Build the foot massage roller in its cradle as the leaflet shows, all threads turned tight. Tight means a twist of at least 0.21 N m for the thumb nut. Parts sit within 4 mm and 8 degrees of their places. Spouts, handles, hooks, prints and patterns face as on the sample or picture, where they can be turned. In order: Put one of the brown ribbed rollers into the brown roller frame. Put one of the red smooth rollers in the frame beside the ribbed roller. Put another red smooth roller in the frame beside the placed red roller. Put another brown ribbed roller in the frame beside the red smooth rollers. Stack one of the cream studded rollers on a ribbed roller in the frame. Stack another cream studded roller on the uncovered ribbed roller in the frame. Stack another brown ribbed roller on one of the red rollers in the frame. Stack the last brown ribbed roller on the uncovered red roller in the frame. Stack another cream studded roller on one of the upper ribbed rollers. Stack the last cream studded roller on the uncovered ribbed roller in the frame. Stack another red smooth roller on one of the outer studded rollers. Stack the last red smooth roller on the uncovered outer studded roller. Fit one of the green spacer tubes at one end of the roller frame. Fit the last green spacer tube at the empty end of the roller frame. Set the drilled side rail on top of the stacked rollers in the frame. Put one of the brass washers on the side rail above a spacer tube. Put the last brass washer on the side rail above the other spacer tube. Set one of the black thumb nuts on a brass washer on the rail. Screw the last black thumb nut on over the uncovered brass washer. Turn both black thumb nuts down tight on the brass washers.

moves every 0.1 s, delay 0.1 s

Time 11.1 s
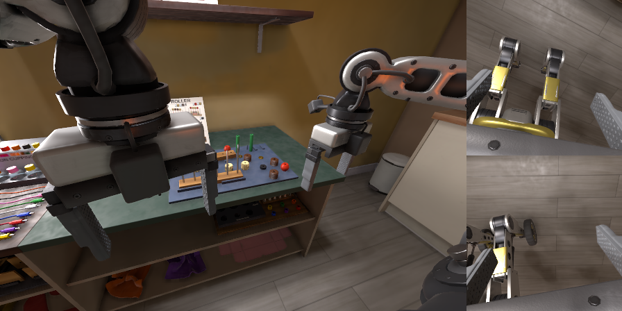C530 R551559325500600500588500547110e611514286 L478544284500600500588500547110e412498257

hold
L496500498
L489501494
L477503488
L464504482
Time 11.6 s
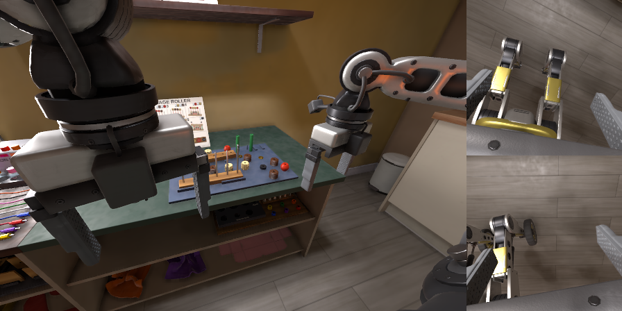C530 R551559325500600500588500547110e611514286 L475544282500600500588500547110e409498255

L455504478
L451505476e461513462
L450506476e463514457
L450505475e466517454
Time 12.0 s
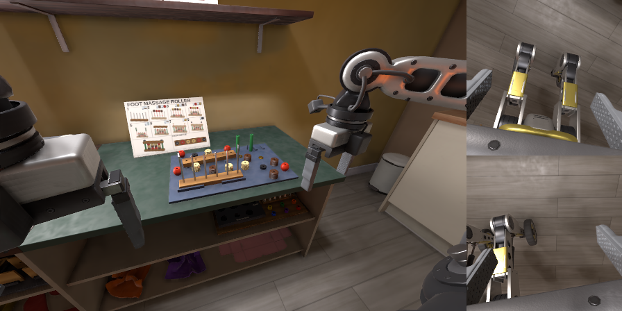C530 R551559325500600500588500547110e611514286 L452547271500600501588499547110e389505238

L451505475e470520451
L451505476e475521449
L450505476e480522447
L450505476e485523446
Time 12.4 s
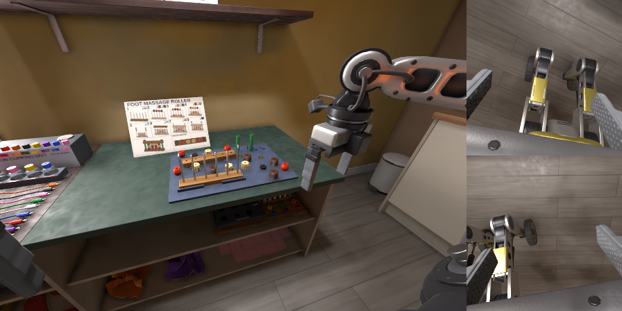C530 R551559325500600500588500547110e611514286 L433549262501600501588499547110e380512221

L451505476e491522446
L453505477
L462504481
L474502488
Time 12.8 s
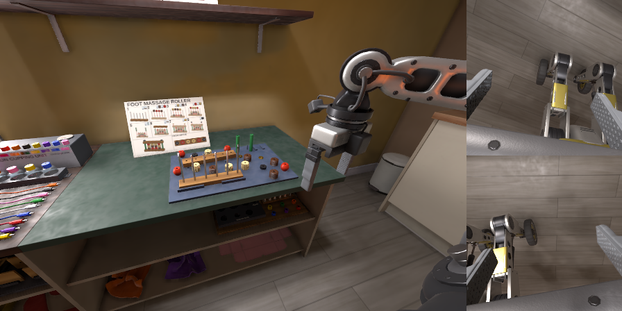C530 R551559325500600500588500547110e611514286 L413551252501600500588499547110e375522198

L486501494
hold
hold
hold
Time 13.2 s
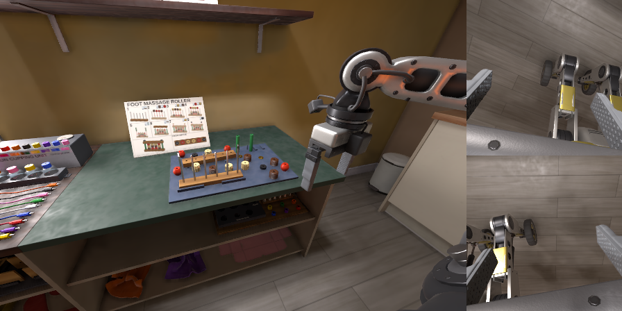C530 R551559325500600500588500547110e611514286 L408552249500600500588500547110e376525191

hold
B501500499
B509500491
B522500477
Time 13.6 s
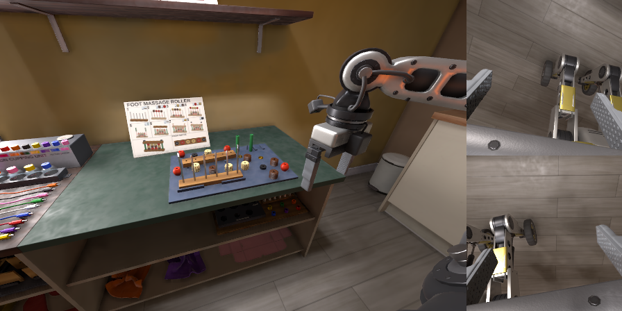C530 R551559325500600500588500547110e611514287 L408552249500600500588500547110e376525191

B536499462
R500501501 B547498449
L500500502 B555497440
B560496436
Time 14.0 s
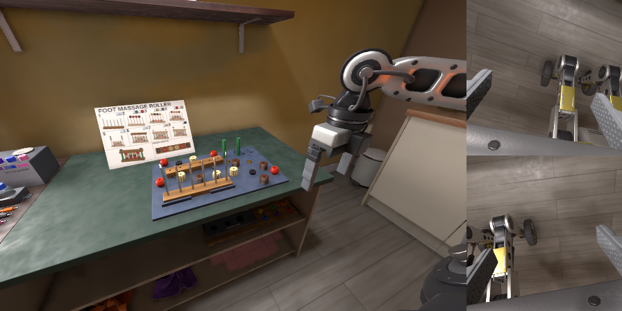C530 R551559325500600500588500547110e611514286 L408552250500600500588500547110e376525191

B561496436
B557497439
R501500500 B549498447
B539498458
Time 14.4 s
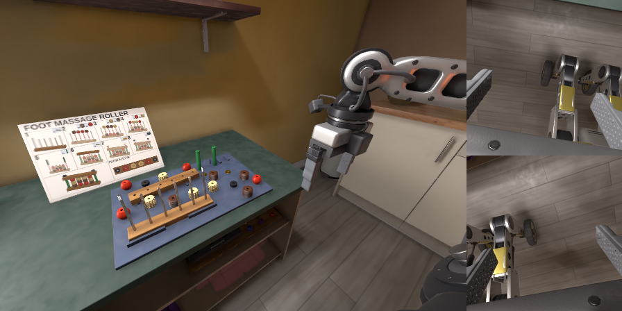C530 R551559324500600500588500547110e612514286 L408552250500600500588500547110e378525186

B526499472
B512499487
R499499499 L500499497 B502500497
B499500499
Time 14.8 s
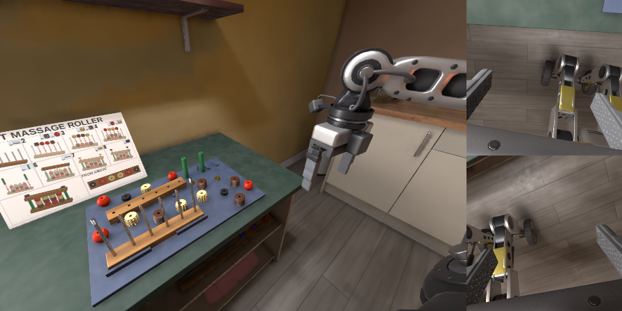C530 R551559325500600500588500547110e612514286 L408552250500600500588500547110e376525191

B501500498
B504500497
B505500495
B506500494
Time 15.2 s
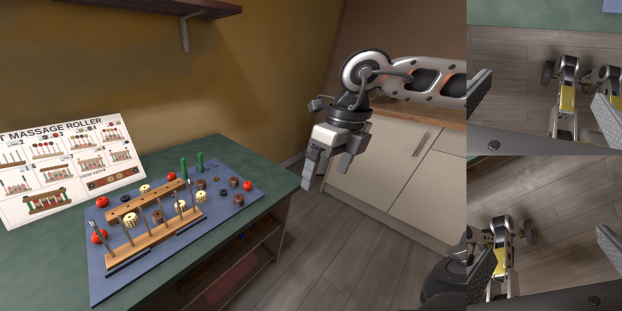C530 R551559325500600500588500547110e611514286 L408551249500600500588500547110e376525190

B507500493
B507500493
R500500500 B508500492
B509500491
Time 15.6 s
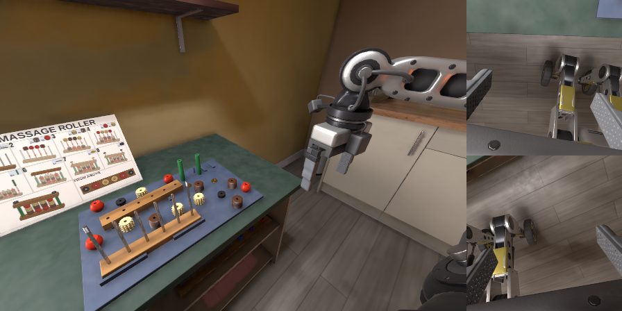C530 R551559325500600500588500547110e611514286 L408551249500600500588500547110e376525190

B509500490
B509500490
B510500489
B511500489
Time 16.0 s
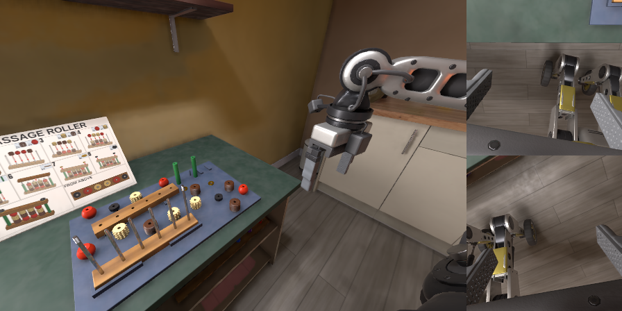C530 R551559325500600500588500547110e611514286 L408551249500600500588500547110e376525190

B511500489
B510500488
B510500488
B511500489
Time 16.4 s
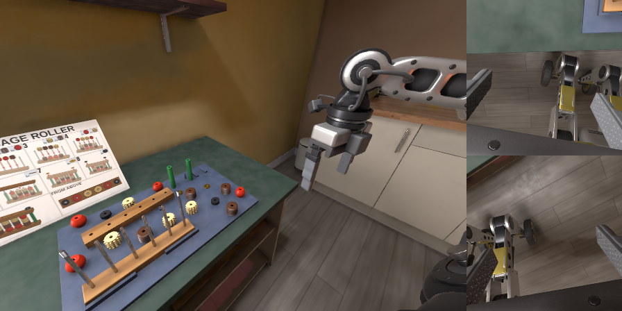C530 R551559325500600500588500547110e611514287 L408551249500600500588500547110e376525190

B511500489
B510500489
B509500489
B509500490
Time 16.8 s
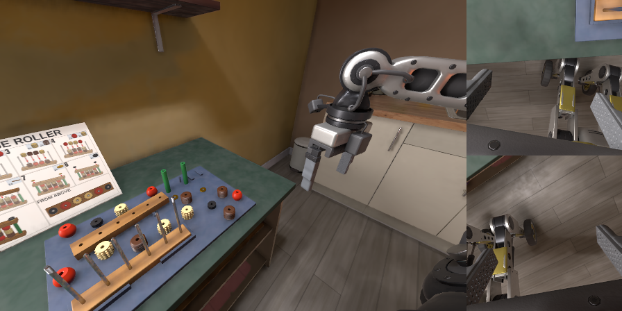C530 R551559325500600500588500547110e611514286 L408551249500600500588500547110e376525190

B509500491
B508500492
B507499492
B507499493
